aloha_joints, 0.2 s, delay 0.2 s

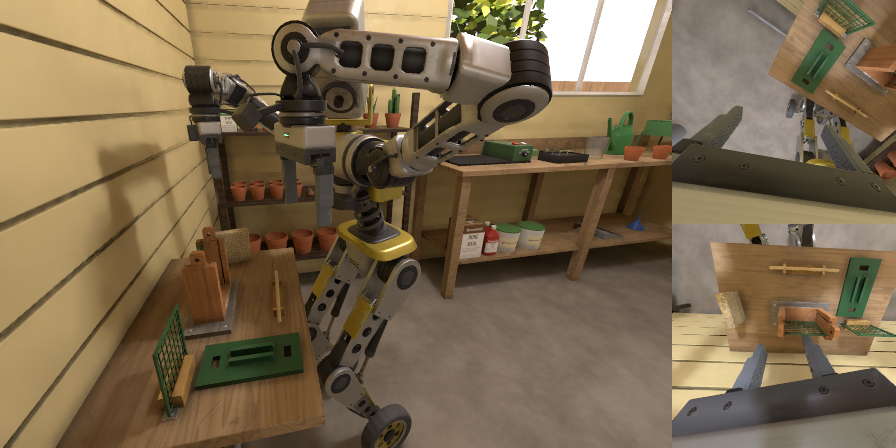R joints 130 25 -104 98 -54 89 -109, 386 -65 360, 0 0 -100, 3 100 0, 50. L joints 2 120 20 115 127 -95 32, 314 339 369, 0 0 -100, 0 -100 0, 110. Torso joints 350. Base. Camera 493 750 514, -46 -81 -37, -87 49 -1
[0.040, 2.094, 0.355, 2.009, 2.213, -1.664, 0.556, 1.00, 2.271, 0.429, -1.816, 1.715, -0.942, 1.557, -1.906, 0.45, 0.350, 0.000, 0.000, 0.000]

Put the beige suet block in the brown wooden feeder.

[0.040, 2.094, 0.354, 2.011, 2.212, -1.663, 0.556, 1.00, 2.228, 0.678, -1.921, 1.992, -1.076, 1.453, -1.883, 0.45, 0.351, 0.000, 0.000, 0.000]
